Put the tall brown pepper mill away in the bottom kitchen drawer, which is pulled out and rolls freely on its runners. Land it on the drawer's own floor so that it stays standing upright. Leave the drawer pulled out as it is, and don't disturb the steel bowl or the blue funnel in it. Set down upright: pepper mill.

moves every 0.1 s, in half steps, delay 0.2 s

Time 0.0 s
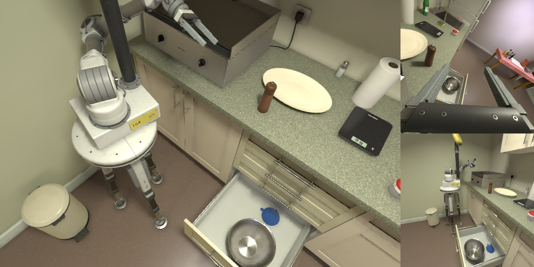C556 R513631432569533435450458425080e395652478

hold
R509508490498502506500
R524522474496504513500e516462509
R540544455495506524500e530424513
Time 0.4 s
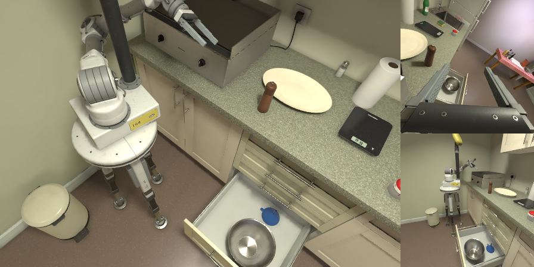C556 R513631432569534435450458425080e395652478

R548562441496508534500e547392512
R543574438496508541500e557380506
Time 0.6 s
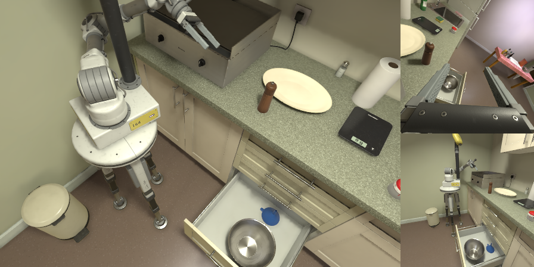C556 R516633429565536434451454426080e397649478

R533582443498504543500e555380497
R512582460502498542500e544382486
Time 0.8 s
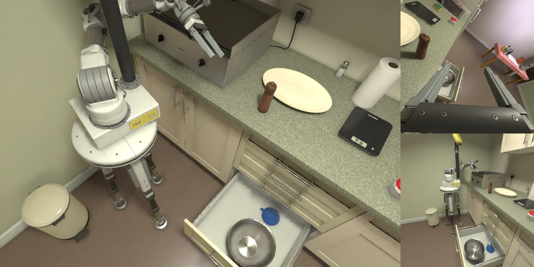C556 R521640423558543431455447429080e401639480

R494586471507494542500e530380475
R470588487509488540500e513384464
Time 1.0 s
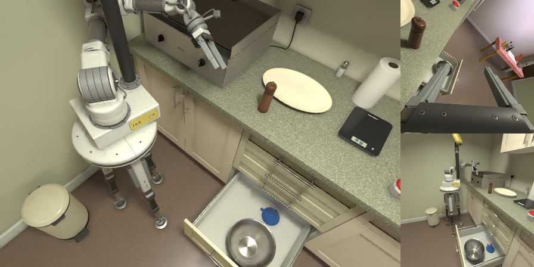C556 R524648418551550430462440429080e407628480

R452586501510484538500e498390456
R433582516512482537500e485390446
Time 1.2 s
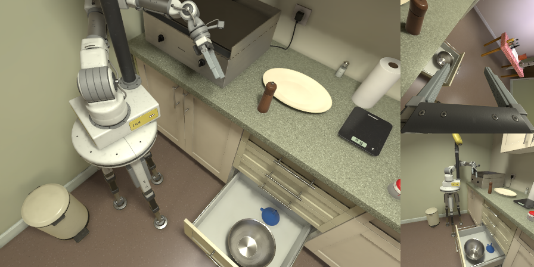C556 R523656415545559432473437427080e410616478

R419578528513480535500e480386434
R409570542513476533500e476388424
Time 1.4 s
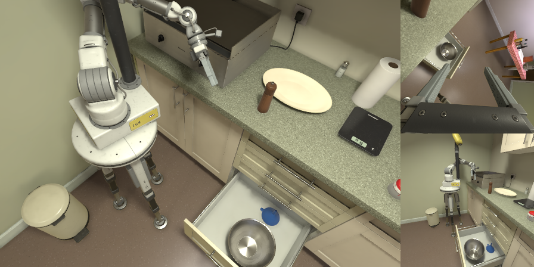C556 R517665416540566437485437424080e410606474

R401564552510474530500e478398419
R401556561507474527500e496398407
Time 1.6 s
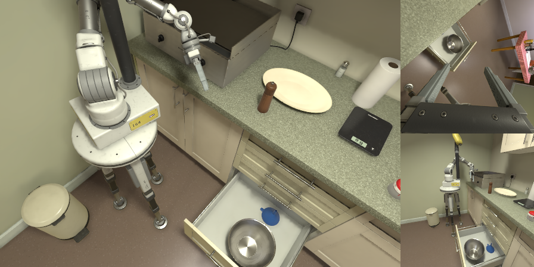C556 R511670418537572441494438421080e409595468

R401546569503474524500e514402402
R405534574501472519500e523420413
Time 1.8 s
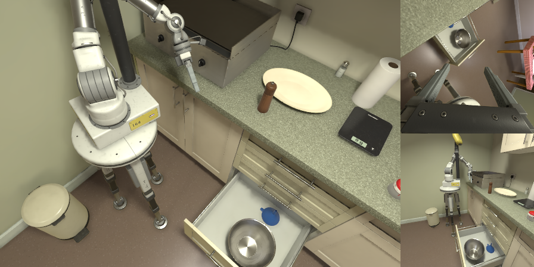C556 R502677423535577447508441419080e406585460

R406524579496472515500e518448439
R408514581490472512500e509468461
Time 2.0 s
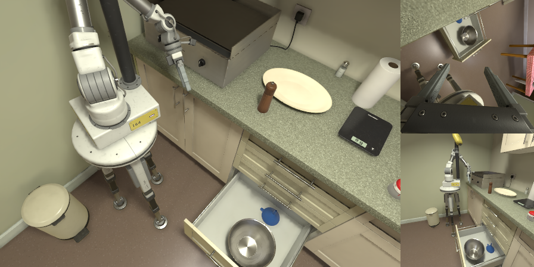C556 R490683431533581452523444420080e407575451

R411504584487470509500e503482476
R409494582487470502500e499488481
